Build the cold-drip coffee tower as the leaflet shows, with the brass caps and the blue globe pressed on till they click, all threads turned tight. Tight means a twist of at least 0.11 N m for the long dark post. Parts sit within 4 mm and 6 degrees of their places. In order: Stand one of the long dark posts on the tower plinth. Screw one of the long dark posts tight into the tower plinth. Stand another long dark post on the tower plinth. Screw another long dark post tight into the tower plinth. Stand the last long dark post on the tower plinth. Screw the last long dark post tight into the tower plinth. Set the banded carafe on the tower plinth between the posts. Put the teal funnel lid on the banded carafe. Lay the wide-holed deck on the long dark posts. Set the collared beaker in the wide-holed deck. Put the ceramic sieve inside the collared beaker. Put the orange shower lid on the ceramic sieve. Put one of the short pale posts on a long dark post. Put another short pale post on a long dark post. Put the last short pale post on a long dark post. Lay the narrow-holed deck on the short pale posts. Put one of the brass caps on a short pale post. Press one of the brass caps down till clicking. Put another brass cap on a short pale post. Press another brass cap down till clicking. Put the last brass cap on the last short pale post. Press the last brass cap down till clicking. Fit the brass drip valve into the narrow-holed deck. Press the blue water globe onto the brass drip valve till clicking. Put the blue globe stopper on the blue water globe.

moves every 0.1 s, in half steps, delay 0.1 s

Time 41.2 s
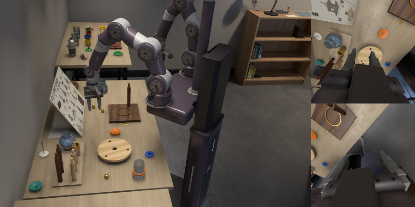C531 R513703680500600500547500588094e541585660 L427719594500600501595500530042e463603581

L452500394498404501500
L452500394497404502500
L450500395497402502500
L450502395498402501500
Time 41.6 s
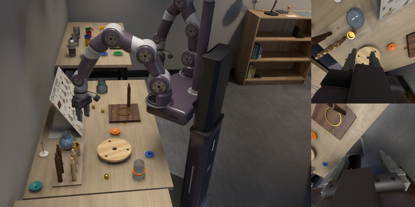C531 R513703680500600500547500588094e541585660 L415719569501600501544499590042e457605568

L450502395498404501500
L450500395497404502500
L451500397497404502500
L452500398498406501500
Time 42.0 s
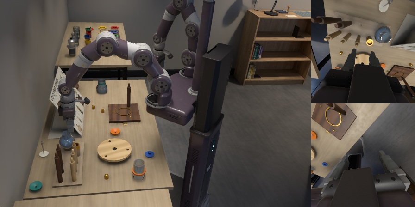C531 R513703680500600500547500588094e541585660 L404719546500600500473500596042e452611556

L456502405498412501500
L466500423498428501500
L476500445498450501500
L489498472498474501500
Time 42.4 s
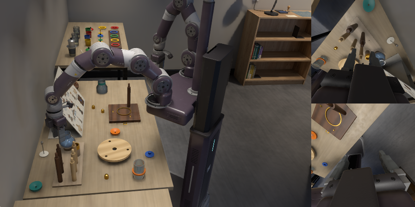C531 R513703679500600500547500588094e541585660 L395720528501600501424500565042e447619545

L498498492
hold
hold
L502498499
hold
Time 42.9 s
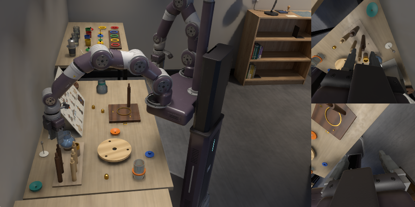C531 R513703680500600500547500588094e541585660 L394720526500600500420500560042e447621543

hold
L504496503
hold
hold
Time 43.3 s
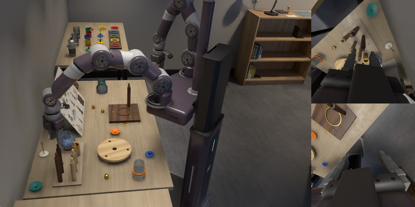C531 R513703679500600500547500588094e541585660 L394720526500600500420500560042e447621543

hold
L503524498
L503550498501500502500
L502562499
L503564501
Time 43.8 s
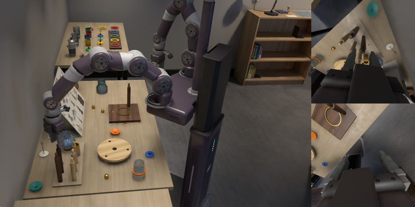C531 R513703680500600500547500588094e541585660 L394724526500600500420500560042e445624542

L503560501
L503552501
L503538501
L504526503499500503470
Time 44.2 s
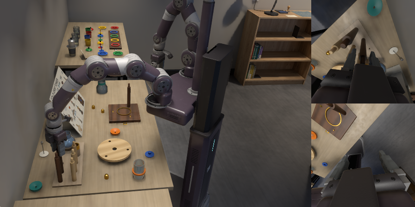C531 R513703679500600500547500588094e541585660 L394738526500600501420500560042e442634541

hold
L503500501500500500500
hold
hold
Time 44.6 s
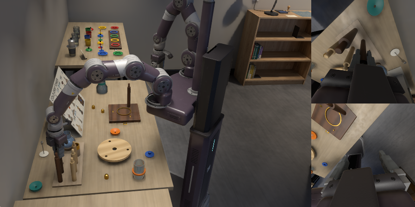C531 R513703680500600500547500588094e541585660 L394743526499600500420499560021e441636541

hold
L503472501500498500500
L504444507500496500500
L507424533500490500500
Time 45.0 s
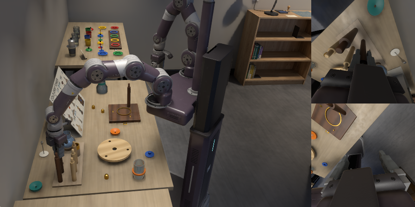C531 R513703679500600500547500588094e541585660 L394741526500600501420499559021e442635541

L514418561500486500500
L519434588500486500500
L523458606500486500500
L527470613502484499500
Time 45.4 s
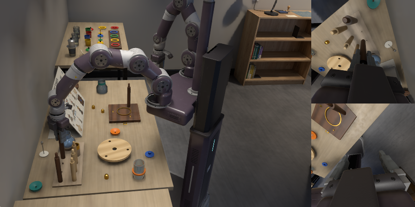C531 R513703680500600500547500588094e541585660 L396726538499600500415499552021e446620549

L533472612501484497500
L538474614502484499500
L541478615502484499500
L546482612502484499500
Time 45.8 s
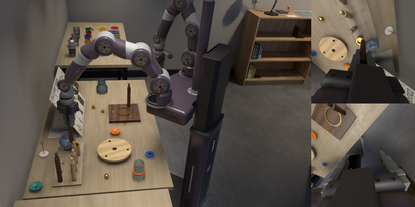C531 R513703680500600500547500588094e541585660 L401720559499600500410500543021e451612563

L549488608500484500500
L555492607500484500500
Re502500499 L561496606502484499500e524480560
L564500602502484499500
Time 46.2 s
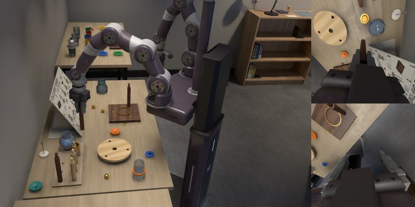C531 R513703680500600500547500588094e541585660 L412717586499600499405499530021e457606577

L567502600502484499500
L571506598502486499500
L575510593502486499500
L579512591502484499500
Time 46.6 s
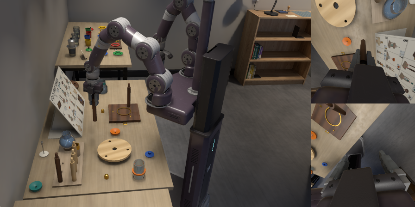C531 R513703680500600500547500588094e541585660 L425718605499600499402499520021e463604590

L581516588502484499500
L585520583502484499500
L589524581502484499500
L590526578502484499500
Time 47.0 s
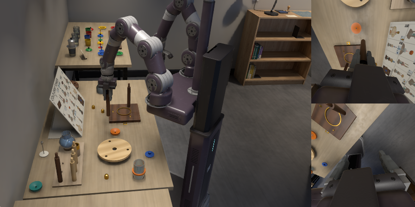C531 R513703680500600500547500588094e541585660 L441721625499600499400499508021e471605602

L588526575502484499500
L589528569502484499500
L587530561502486499500
L568524549502488499500
